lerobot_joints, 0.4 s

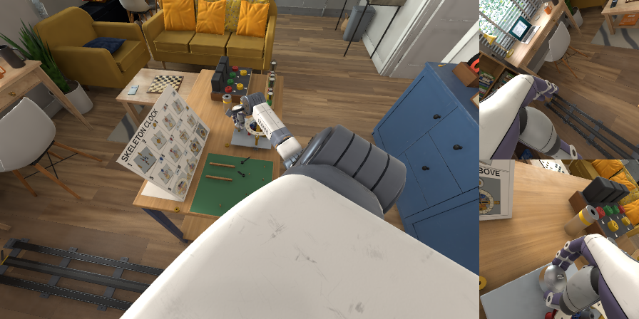R joints 9 33 20 75 27 -59 0, 518 -588 78, -1 0 -100, 91 -42 -1, 39, tips 15 19 124, 24 73 125, 6 73 125, -10 41 58, -22 41 52. L joints 95 43 -68 113 68 -98 64, 539 151 493, 0 0 -100, -100 0 0, 96, tips 15 12 123, 21 -106 124, 4 -106 125, -13 -107 122, -28 -104 102. Torso joints 836. Base. Head -52 55. Camera 95 -57 737, 36 -45 -82, -78 -62 0
{"right_j1.pos": 8.8, "right_j2.pos": 32.9, "right_j3.pos": 19.7, "right_j4.pos": 74.8, "right_j5.pos": 27.0, "right_j6.pos": -58.8, "right_j7.pos": -0.2, "right_grip.pos": 41, "right_thumb_x.pos": 15.5, "right_thumb_y.pos": 18.6, "right_thumb_z.pos": 124.3, "right_index_x.pos": 23.8, "right_index_y.pos": 72.6, "right_index_z.pos": 125.3, "right_middle_x.pos": 6.3, "right_middle_y.pos": 72.9, "right_middle_z.pos": 125.3, "right_ring_x.pos": -10.3, "right_ring_y.pos": 41.3, "right_ring_z.pos": 57.6, "right_little_x.pos": -21.7, "right_little_y.pos": 41.3, "right_little_z.pos": 52.1, "left_j1.pos": 94.7, "left_j2.pos": 42.9, "left_j3.pos": -68.0, "left_j4.pos": 112.7, "left_j5.pos": 68.2, "left_j6.pos": -97.5, "left_j7.pos": 63.8, "left_grip.pos": 100, "left_thumb_x.pos": 15.1, "left_thumb_y.pos": 12.0, "left_thumb_z.pos": 123.1, "left_index_x.pos": 21.1, "left_index_y.pos": -105.6, "left_index_z.pos": 124.2, "left_middle_x.pos": 4.0, "left_middle_y.pos": -106.2, "left_middle_z.pos": 125.3, "left_ring_x.pos": -12.5, "left_ring_y.pos": -106.9, "left_ring_z.pos": 121.5, "left_little_x.pos": -28.1, "left_little_y.pos": -104.4, "left_little_z.pos": 102.2, "t1.pos": 836.2, "forward.pos": 0.0, "left.pos": 0.0, "turn_left.pos": 0.0, "pan.pos": -51.6, "tilt.pos": 54.9}

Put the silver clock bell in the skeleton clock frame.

{"right_j1.pos": 8.8, "right_j2.pos": 33.0, "right_j3.pos": 19.8, "right_j4.pos": 74.9, "right_j5.pos": 27.0, "right_j6.pos": -59.0, "right_j7.pos": -0.2, "right_grip.pos": 55, "right_thumb_x.pos": 15.4, "right_thumb_y.pos": 13.2, "right_thumb_z.pos": 124.4, "right_index_x.pos": 24.0, "right_index_y.pos": 79.9, "right_index_z.pos": 125.3, "right_middle_x.pos": 6.3, "right_middle_y.pos": 81.2, "right_middle_z.pos": 125.4, "right_ring_x.pos": -10.3, "right_ring_y.pos": 41.3, "right_ring_z.pos": 59.6, "right_little_x.pos": -21.7, "right_little_y.pos": 40.8, "right_little_z.pos": 55.1, "left_j1.pos": 94.7, "left_j2.pos": 43.0, "left_j3.pos": -68.0, "left_j4.pos": 112.7, "left_j5.pos": 68.2, "left_j6.pos": -97.5, "left_j7.pos": 63.8, "left_grip.pos": 100, "left_thumb_x.pos": 15.1, "left_thumb_y.pos": 12.0, "left_thumb_z.pos": 123.1, "left_index_x.pos": 21.1, "left_index_y.pos": -105.6, "left_index_z.pos": 124.2, "left_middle_x.pos": 4.0, "left_middle_y.pos": -106.2, "left_middle_z.pos": 125.3, "left_ring_x.pos": -12.5, "left_ring_y.pos": -106.9, "left_ring_z.pos": 121.5, "left_little_x.pos": -28.1, "left_little_y.pos": -104.4, "left_little_z.pos": 102.2, "t1.pos": 836.2, "forward.pos": 0.0, "left.pos": 0.0, "turn_left.pos": 0.0, "pan.pos": -51.6, "tilt.pos": 54.9}
